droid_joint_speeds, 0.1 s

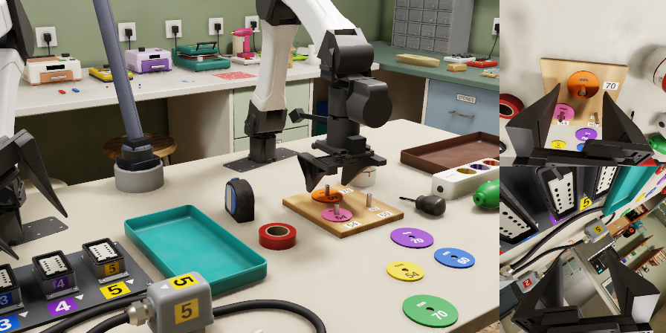R joints -36 -39 147 32 45 -9, 291 -326 110, 79 31 -54, -5 90 43, 75. L joints 19 15 106 59 90 2, 330 207 43, 0 0 -100, 30 95 0, 75. Camera 934 -550 422, -69 64 -34, 68 73 0

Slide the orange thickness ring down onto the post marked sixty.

[0.00, 0.00, 0.00, 0.00, 0.00, 0.00, 0.00, 0.00, 0.06, 0.13, -0.19, 0.00, 0.00, 0.00]
